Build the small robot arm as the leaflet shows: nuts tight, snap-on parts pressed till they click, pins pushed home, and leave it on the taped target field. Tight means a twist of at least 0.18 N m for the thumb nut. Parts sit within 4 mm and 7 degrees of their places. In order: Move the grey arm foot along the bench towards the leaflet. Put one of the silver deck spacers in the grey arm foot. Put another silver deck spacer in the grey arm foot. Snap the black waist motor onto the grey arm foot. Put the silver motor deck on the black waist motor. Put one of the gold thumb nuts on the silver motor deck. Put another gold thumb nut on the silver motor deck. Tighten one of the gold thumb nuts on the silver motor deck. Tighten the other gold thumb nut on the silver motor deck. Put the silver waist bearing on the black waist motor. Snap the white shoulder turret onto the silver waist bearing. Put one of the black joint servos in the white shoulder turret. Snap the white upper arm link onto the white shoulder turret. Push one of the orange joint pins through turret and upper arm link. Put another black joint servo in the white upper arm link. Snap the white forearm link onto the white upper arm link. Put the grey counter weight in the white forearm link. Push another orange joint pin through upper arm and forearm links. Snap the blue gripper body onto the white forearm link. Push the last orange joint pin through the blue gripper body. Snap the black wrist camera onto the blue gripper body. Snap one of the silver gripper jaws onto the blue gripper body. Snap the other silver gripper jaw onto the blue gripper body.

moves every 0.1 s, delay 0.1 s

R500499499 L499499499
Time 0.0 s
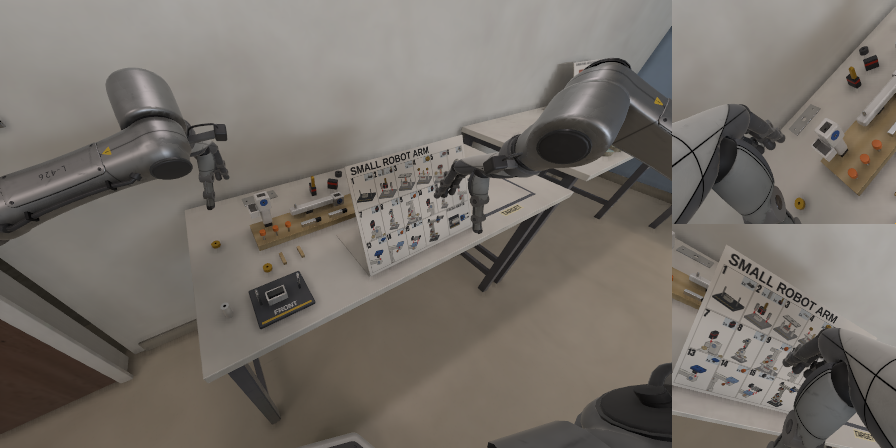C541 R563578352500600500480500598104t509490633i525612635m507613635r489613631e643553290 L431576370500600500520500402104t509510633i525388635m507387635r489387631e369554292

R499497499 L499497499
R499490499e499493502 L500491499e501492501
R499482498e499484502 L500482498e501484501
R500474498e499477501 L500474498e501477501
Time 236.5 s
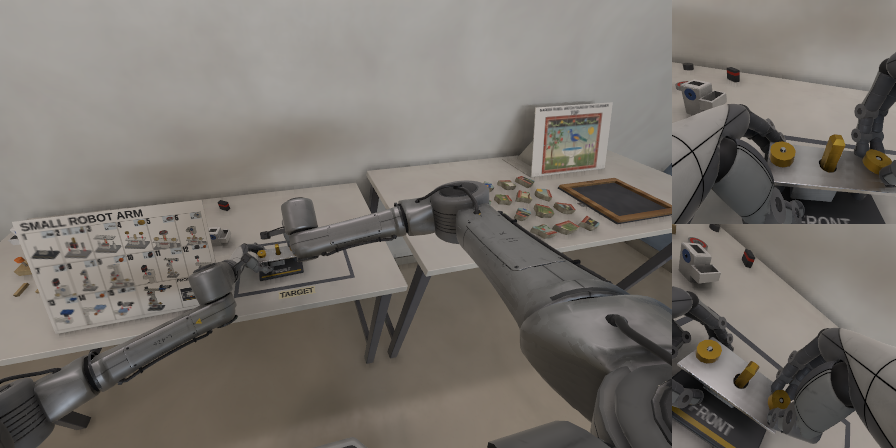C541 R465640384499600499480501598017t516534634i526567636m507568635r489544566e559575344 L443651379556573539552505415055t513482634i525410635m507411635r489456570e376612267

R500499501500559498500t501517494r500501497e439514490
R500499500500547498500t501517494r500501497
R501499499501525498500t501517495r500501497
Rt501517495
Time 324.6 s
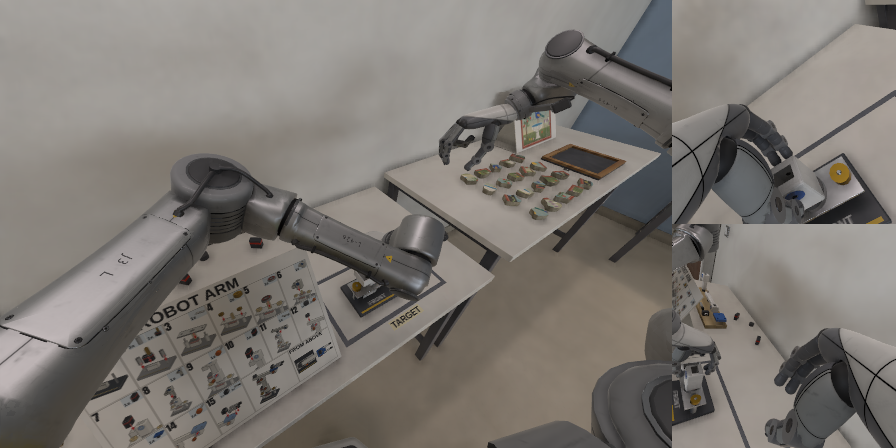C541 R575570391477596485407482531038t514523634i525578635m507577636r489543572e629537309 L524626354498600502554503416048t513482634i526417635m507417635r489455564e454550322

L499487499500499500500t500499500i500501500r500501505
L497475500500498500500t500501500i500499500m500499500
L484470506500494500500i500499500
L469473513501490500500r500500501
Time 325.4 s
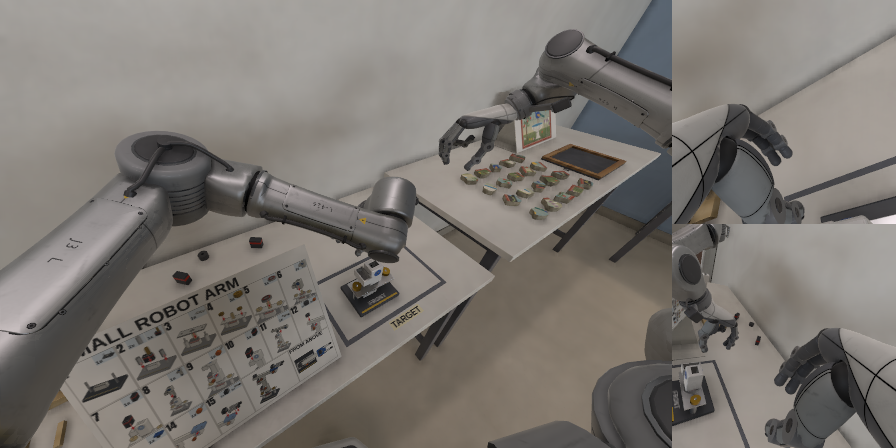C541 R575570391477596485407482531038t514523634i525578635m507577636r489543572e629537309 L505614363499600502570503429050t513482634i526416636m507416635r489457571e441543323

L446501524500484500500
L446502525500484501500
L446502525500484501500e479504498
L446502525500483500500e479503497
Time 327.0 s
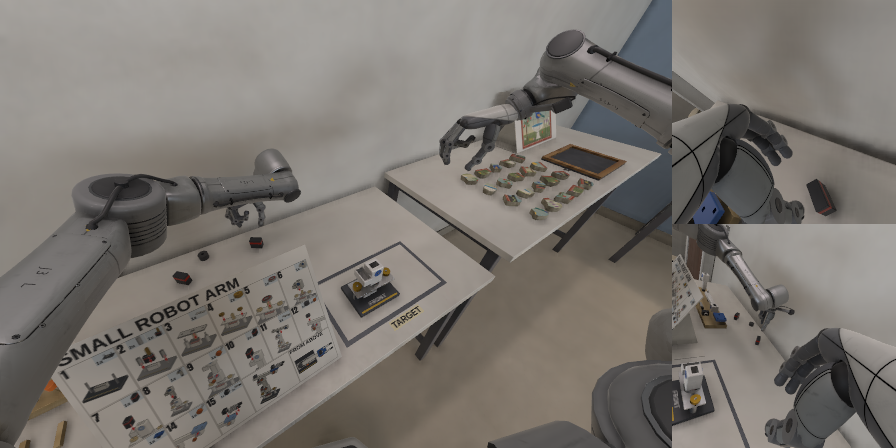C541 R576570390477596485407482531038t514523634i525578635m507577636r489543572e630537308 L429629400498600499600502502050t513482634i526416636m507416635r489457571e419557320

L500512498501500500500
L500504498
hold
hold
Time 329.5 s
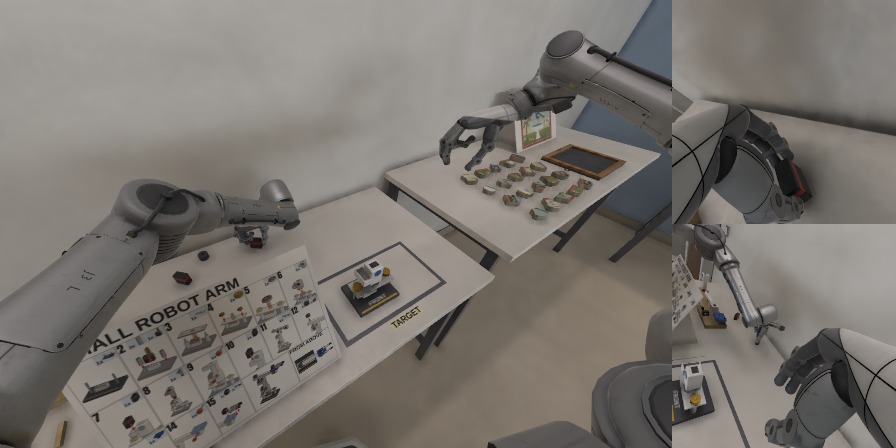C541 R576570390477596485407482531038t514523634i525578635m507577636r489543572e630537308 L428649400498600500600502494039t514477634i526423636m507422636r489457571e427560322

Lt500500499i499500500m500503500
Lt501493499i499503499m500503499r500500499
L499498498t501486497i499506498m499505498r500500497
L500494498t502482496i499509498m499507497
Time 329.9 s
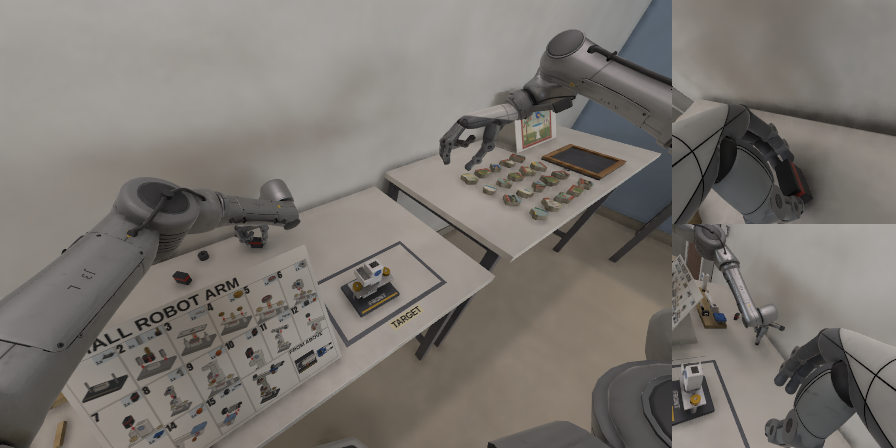C541 R576570390477596485407482531038t514523634i525578635m507577636r489543572e630537308 L428649400498600500600502495037t514477634i525424636m507424636r489457571e428560322

L500489498t501483496r500500497
L499483498t501483496i499509498m500508497r500500497
L499479499t501483496r500500497
L499480499t501484496r500500497
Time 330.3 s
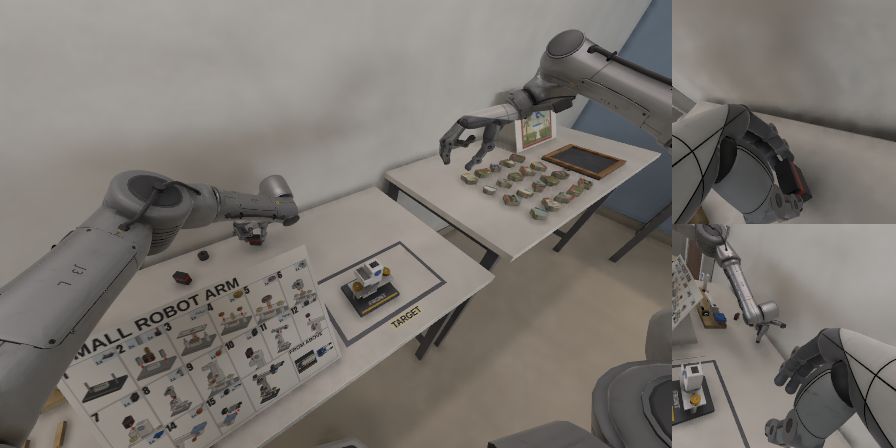C541 R576570390477596485407482531038t514523634i525578635m507577636r489543572e630537308 L428644400498600500600502495035t514476634i525424635m507424635r489457567e426557322

L499483498t501484496r500499497
L499489498t501483496r500499497
Lt501483497r500499497
Lt501483497r500499498
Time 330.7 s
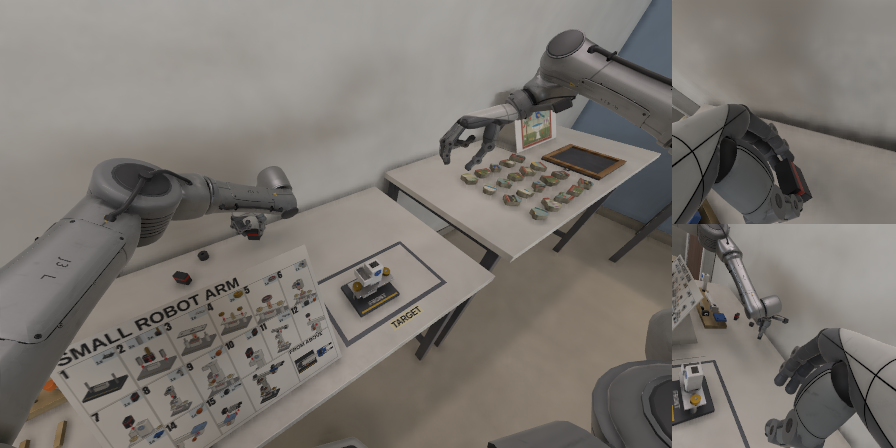C541 R576570390477596485407482531038t514523634i525578635m507577636r489543572e630537308 L428639400498600500600502495035t514476634i525425635m507424635r489456563e424552322

Lt501483496r500499498
Lt501483496r500499499
Lt500483496r500498499
Lt500483496
Lt500483496
Lt500483496
Lt500483496
Lt500483496
L500498497t500483496
L501492497t500483496
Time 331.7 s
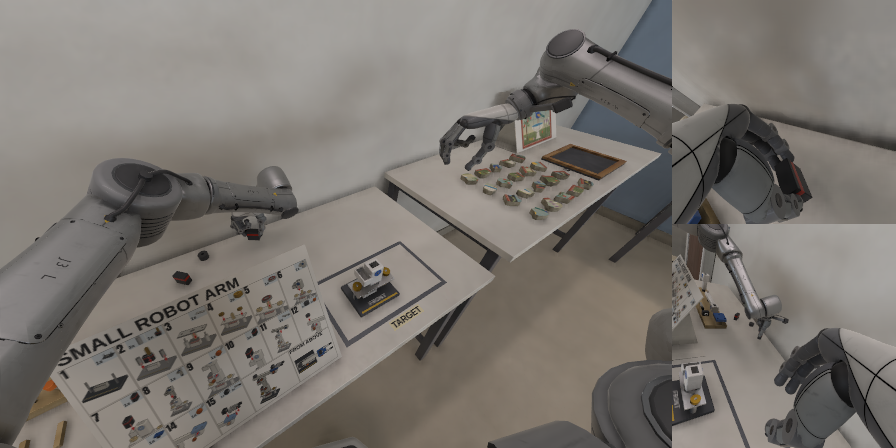C541 R576570390477596485407482531038t514523634i525578635m507577636r489543572e630537308 L428639400498600500600502495035t514476634i525425635m507424635r489453560e424552322

L503481496t500483496e502488501
L511472492t500483496e502479500
L524469484t500483496e504474500
L536471477t500483496
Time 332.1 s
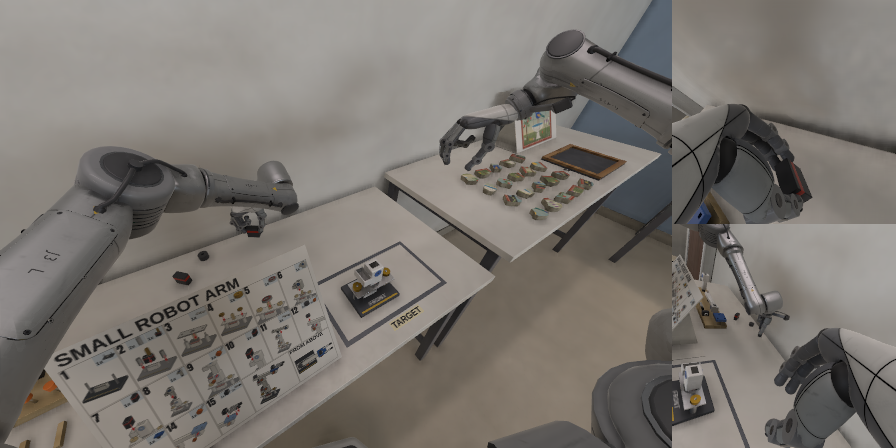C541 R576570390477596485407482531038t514523634i525578635m507577636r489543572e630537308 L430633399497600500600503495035t514476634i525425635m507424635r489453560e423546321

L543473474t500483496
L547478472500501500500t499483496
L548481471499504499500t499483496
L548483471499510499500t499483496e516480499
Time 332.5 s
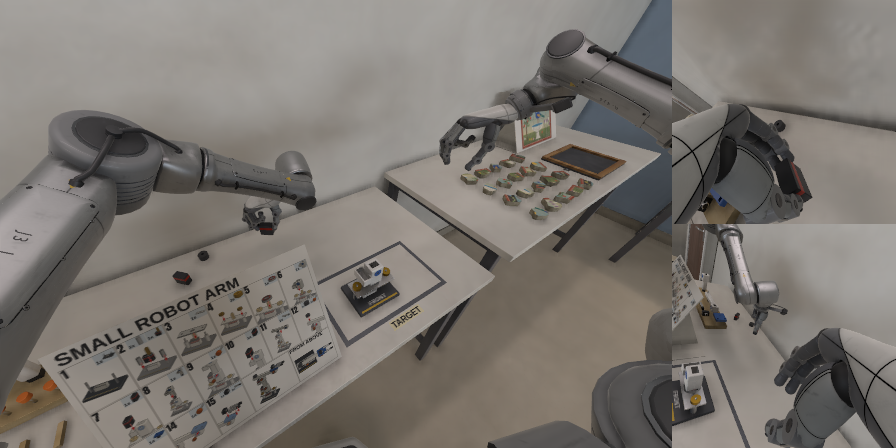C541 R576570390477596485407482531038t514523634i525578635m507577636r489543572e630537308 L447622389497600501600503494035t514476634i525425635m507424635r489453560e425535321

L548484471499515499500t499483496
L548485471500519500500t499483496
L547486471500520500500t499483496m500507498
L545487472500520499500t499483496
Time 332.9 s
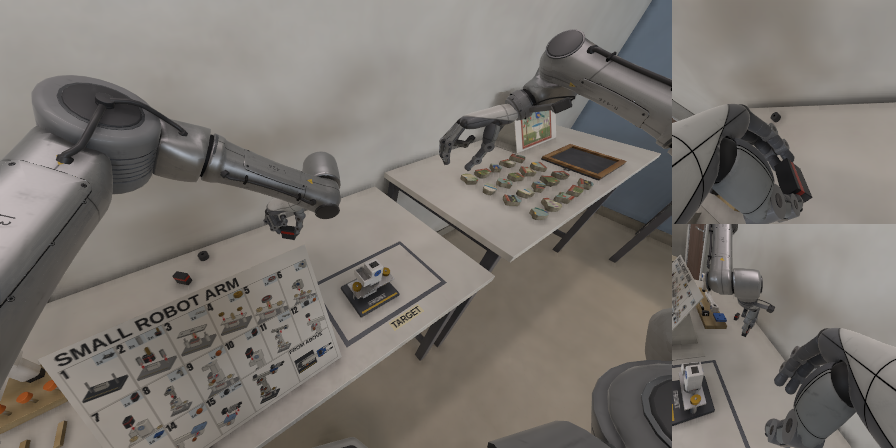C541 R576570390477596485407482531038t514523634i525578635m507577636r489543572e630537308 L467616378498600502597503475035t514476634i525425635m507424635r489453560e430527320

L544488474500520499500t499483496
L543489474500520499500t499483496
L543489474500520499500t499483496e518490498
L543490473500520499500t499483496e519489497
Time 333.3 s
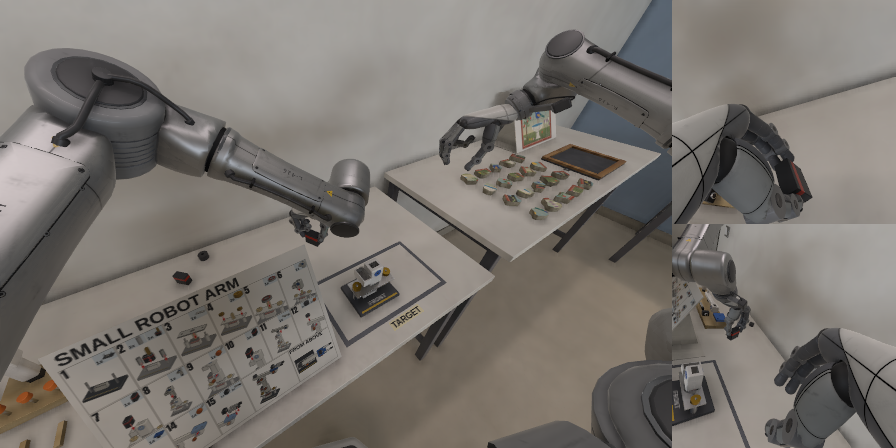C541 R576570390477596485407482531038t514523634i525578635m507577636r489543572e629537309 L485611368499600503586503449035t514476634i525425635m507424635r489453560e436521319

L544490473500520499500t499483496
L544491473500520499500t499483496
L544493473499519499500t499483496i500509498
L539499476499517499500t499483496
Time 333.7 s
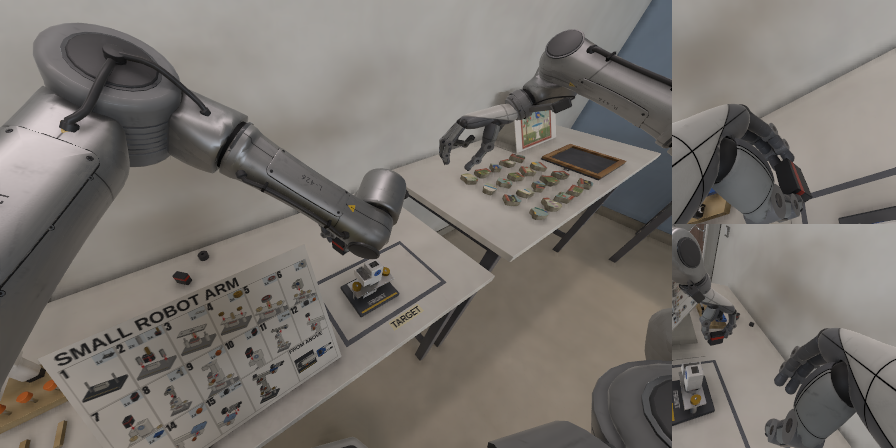C541 R576570391477596485407482531038t514523634i525578635m507577636r489543572e629537309 L504608357500600504568503427035t514476634i525425635m507424635r489453560e443517318

L530508482500514499500t499483496
L518516488500509499500t499483496m499508498
L507519494t499483496e509512503
L501515498t499483496
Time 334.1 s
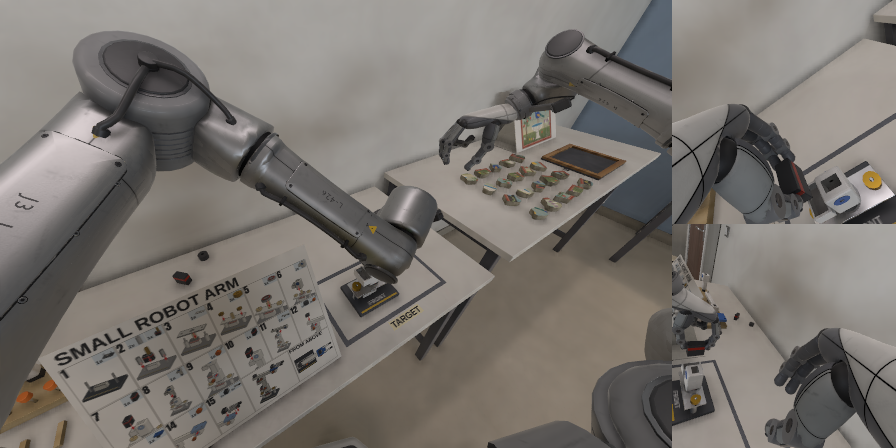C541 R575570391477596485407482531038t514523634i525578635m507577636r489543572e629537309 L517611350501600503552502414035t514476634i527425635m507424635r489453560e450519318

Lt499483496
Lt499483496
Lt499483496
Lt499483496
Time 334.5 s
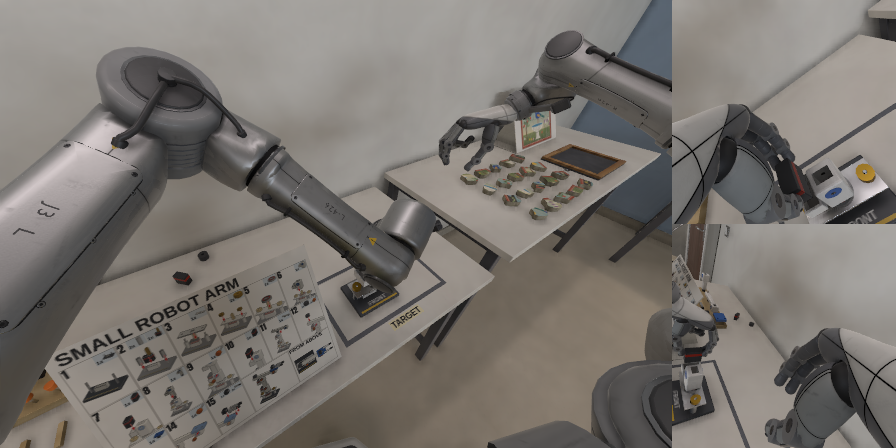C541 R575571391477596485407482531038t514523634i525578635m507577636r489543572e629537309 L517615349501600503551502414035t514476634i527425635m507424636r489453560e452521319

Lt499483496e496510503
Lt499483496e489524507
Lt499483496e485534509
Lt499483496e487537508
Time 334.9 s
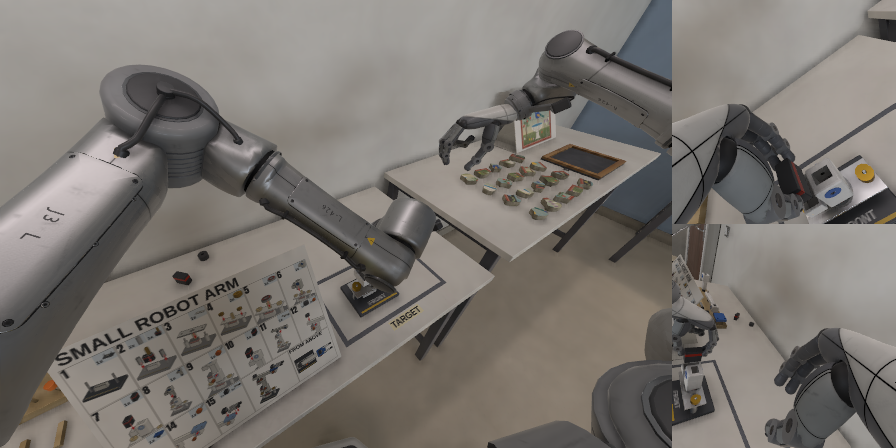C541 R575570391477596485407482531038t514523634i525578635m507577636r489543572e629537309 L517615349502600503551501414035t514476634i527425635m507424636r489453560e449525320

Lt499483496e489534506
Lt499483496
Lt499483496
Lt499483496
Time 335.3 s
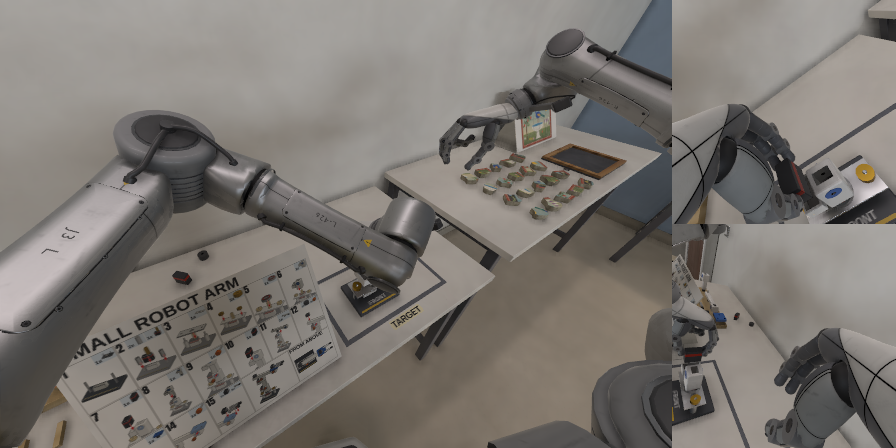C541 R576570391477596485407482531038t514523634i525578635m507577636r489543572e629537308 L517614349502600503551501414035t514476634i527425635m507424636r489453560e445536322

Lt499483496
Lt499483496
L498500499t499483496
L498505499500500502500t499483496i498509498
L497509499499500503500t499483496
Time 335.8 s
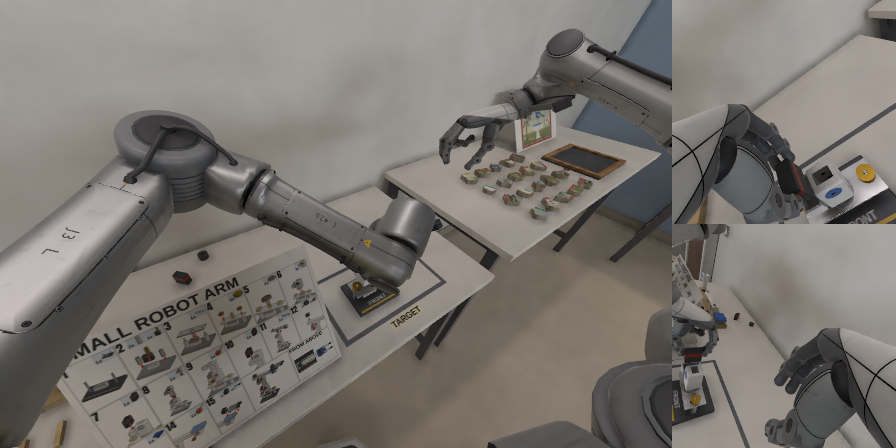C541 R575570391477596485407482531038t514523634i525578635m507577636r489543572e629537309 L517615349501600503551502414035t514476634i527425635m507424636r489453560e445536322

L498512499t499483496
L499511499t498483496
L500509499t498483496
L499506499t498483496
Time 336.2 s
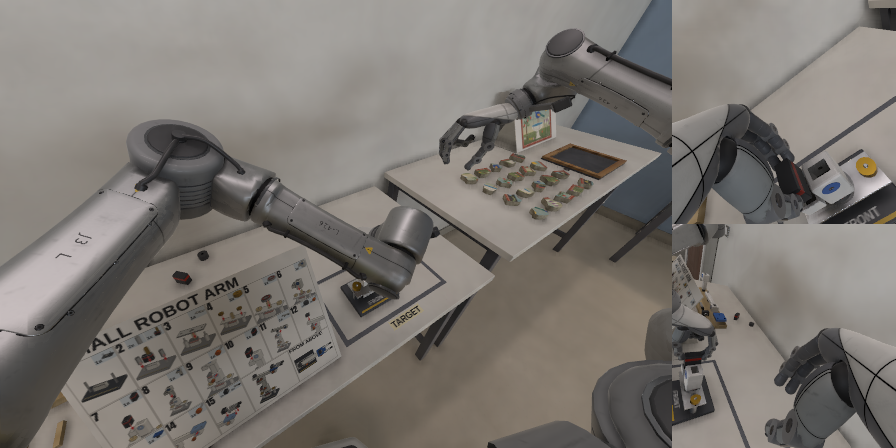C541 R575570391477596485407482531038t514523634i525578635m507577636r489543572e629537309 L517620349499600501551502414035t514476634i526425635m507424636r489453560e446539322

L499505499t498483496
L499504499t498483496
Lt498483496
L499500499t498483496
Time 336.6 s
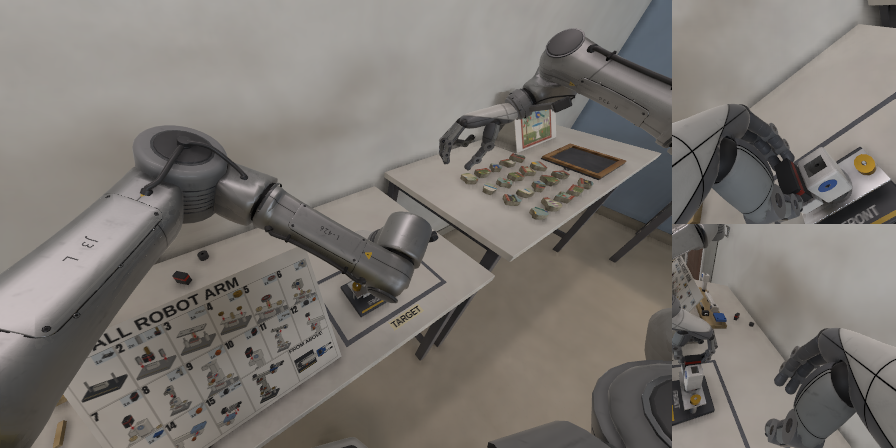C541 R575570391477596485407482531038t514523634i525578635m507577636r489543572e629537309 L517622350499600502551502414035t514476634i526425635m507424636r489453560e447541323

Lt498483496
Lt498483496
L499500498t498483496
L499504498t498483496
L500508499t498483496
